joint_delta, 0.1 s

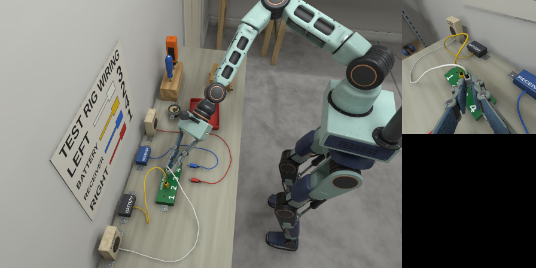R joints 23 71 55 106 -20 -3 120, 553 363 77, 28 76 -59, 95 -31 4, 12. Torso joints 427. Camera 310 846 902, 18 -60 -78, -95 -31 2

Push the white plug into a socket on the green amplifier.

R513529511491500494500488
